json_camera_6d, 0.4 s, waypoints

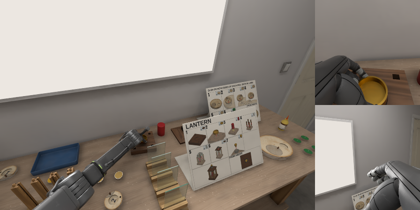R 358 -148 218, -53 22 82, 50 -70 51, 81, tips 13 -10 103, 18 89 104, 3 89 105, -11 90 102, -24 88 86. L -91 194 858, 43 50 75, 64 41 -65, 36, tips 13 -6 105, 13 -71 106, 6 -38 52, -9 -36 47, -18 -35 43. Base. Head 20 31. Camera 662, 0 -85 -52
{"right": {"position": [0.358, -0.148, 0.218], "rotation": [-0.691, -0.676, -0.257, 0.497, -0.702, 0.510], "gripper": 0.081, "thumb": [0.013, -0.010, 0.103], "index": [0.018, 0.089, 0.104], "middle": [0.003, 0.089, 0.105], "ring": [-0.011, 0.090, 0.102], "little": [-0.024, 0.088, 0.086]}, "left": {"position": [-0.091, 0.194, 0.858], "rotation": [0.629, -0.763, 0.149, 0.645, 0.405, -0.648], "gripper": 0.036, "thumb": [0.013, -0.006, 0.105], "index": [0.013, -0.071, 0.106], "middle": [0.006, -0.038, 0.052], "ring": [-0.009, -0.036, 0.047], "little": [-0.018, -0.035, 0.043]}, "base": [0.000, 0.000, 0.000], "head": [0.349, 0.546]}

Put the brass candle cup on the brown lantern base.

{"right": {"position": [0.357, -0.148, 0.218], "rotation": [-0.691, -0.676, -0.257, 0.497, -0.702, 0.510], "gripper": 0.081, "thumb": [0.013, -0.010, 0.103], "index": [0.018, 0.089, 0.104], "middle": [0.003, 0.089, 0.105], "ring": [-0.011, 0.090, 0.102], "little": [-0.024, 0.088, 0.086]}, "left": {"position": [-0.091, 0.201, 0.861], "rotation": [0.626, -0.767, 0.143, 0.645, 0.405, -0.648], "gripper": 0.020, "thumb": [0.014, -0.021, 0.104], "index": [0.014, -0.057, 0.105], "middle": [0.006, -0.038, 0.052], "ring": [-0.008, -0.034, 0.048], "little": [-0.018, -0.034, 0.043]}, "base": [0.001, -0.001, 0.000], "head": [0.349, 0.546]}
